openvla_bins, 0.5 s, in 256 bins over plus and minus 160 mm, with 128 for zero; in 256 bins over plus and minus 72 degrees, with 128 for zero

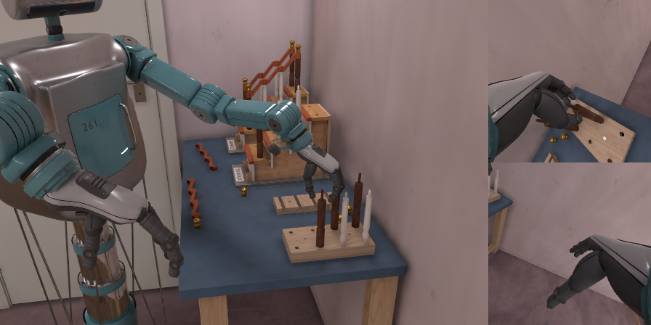R -146 128 545, 10 90 42, 99 -3 -16, 96, tips 15 -12 123, 21 106 124, 4 106 125. L 199 83 1075, 4 91 42, -95 -10 31, 32, tips 15 -23 124, 24 -70 125, 6 -70 125. Base. Camera 1597, -4 -91 -42

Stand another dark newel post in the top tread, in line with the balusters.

128 128 128 128 128 128 255 128 128 128 128 128 128 128 128 128 129 145 136 128 128 128 47 128 121 128 128 133 128 128 135 128 128 128 128
